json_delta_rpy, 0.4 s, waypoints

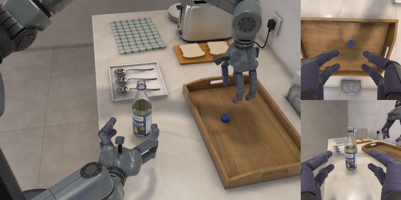R 432 300 146, -40 90 -16, 91 41 0, 104, tips 22 -61 176, 22 62 176, -22 61 176, -22 -61 176. L 606 650 153, 6 6 -100, -74 68 0, 66, tips 22 43 176, 22 -43 176, -22 -42 176, -22 42 176. Camera 836 -182 838, -43 60 -67, 81 58 0

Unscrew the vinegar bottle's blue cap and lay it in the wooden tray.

{"done": true}
